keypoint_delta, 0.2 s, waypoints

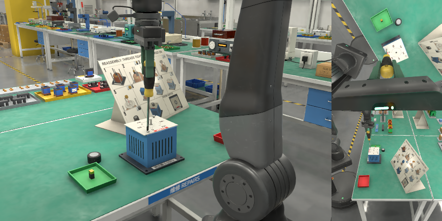R -48 177 844, 0 100 0, -31 0 95, 31. Base. Camera 469, 0 32 95, 100 -1 0

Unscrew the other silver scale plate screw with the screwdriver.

R500499499515500521485500480 B500500500
